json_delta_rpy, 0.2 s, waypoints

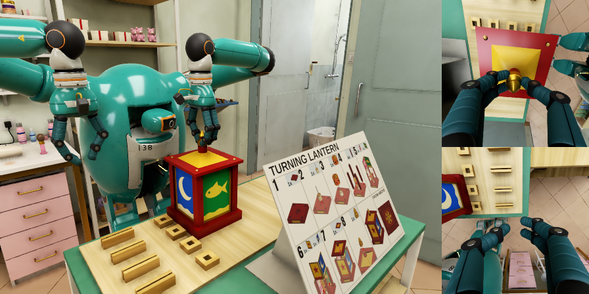R 369 -284 262, 0 0 -100, 2 -100 0, 16, tips 0 -17 145, 12 16 147, -12 16 147. L 407 7 252, 0 -1 -100, -100 -4 0, 16, tips 0 17 144, 12 -17 145, -12 -17 146. Base. Camera 1000 -416 459, -74 61 -30, 64 77 -1

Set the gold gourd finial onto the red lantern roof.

{"right": {"position": {"x": 0.4, "y": 0.1, "z": -0.1}, "thumb": {"thumb_x": 0.0, "thumb_y": -0.1, "thumb_z": 0.0}, "index": {"index_x": 0.0, "index_y": 0.1, "index_z": 0.0}, "middle": {"middle_x": 0.0, "middle_y": 0.0, "middle_z": -0.1}}, "left": {"position": {"x": 0.5, "y": 1.9, "z": -3.0}, "rotation": {"roll": 0.0, "pitch": 0.0, "yaw": -27.0}, "grip": 0.01, "thumb": {"thumb_x": 0.0, "thumb_y": -18.8, "thumb_z": -8.5}, "index": {"index_x": 0.0, "index_y": 14.7, "index_z": -5.6}, "middle": {"middle_x": 0.0, "middle_y": 15.4, "middle_z": -5.8}}, "base": {"forward": 0.1, "left": -0.4, "turn_left": 0.0}}
